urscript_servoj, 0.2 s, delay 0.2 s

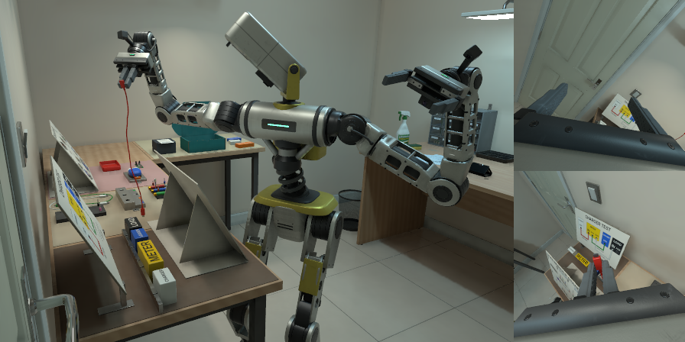R joints 127 98 -63 105 -69 102 -2, 304 -448 492, 72 26 -64, 34 -94 0, 12. L joints 11 62 63 120 -79 83 22, 339 406 514, 91 -41 -10, -34 -85 40, 110. Torso joints 426. Base. Camera 1191 522 581, -84 -46 -28, -49 87 2
servoj([2.2148, 1.7147, -1.1027, 1.8330, -1.2076, 1.7830, -0.0271]) # right
rq_move(228) # right
servoj([0.1850, 1.0773, 1.0951, 2.0926, -1.3726, 1.4411, 0.3880]) # left
rq_move(0) # left
set_torso([0.426])
set_base([0.000, 0.000, 0.0000])

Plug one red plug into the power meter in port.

rq_move(255) # right
